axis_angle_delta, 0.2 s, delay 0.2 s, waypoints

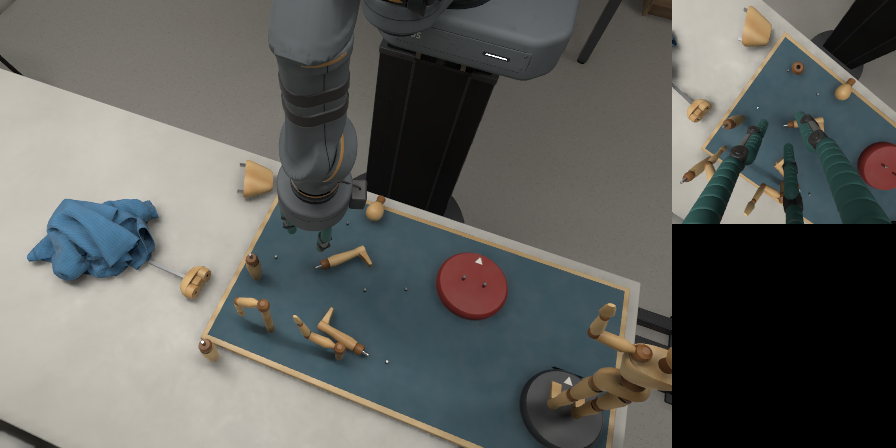R 431 -86 149, -15 -12 -98, -98 18 13, 51. Base. Camera 798 92 891, -46 -17 -87, -37 93 1

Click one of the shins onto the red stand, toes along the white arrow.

position: -0.3 1.9 -2.1; rotation: 0.22 -0.92 -0.33 1.5
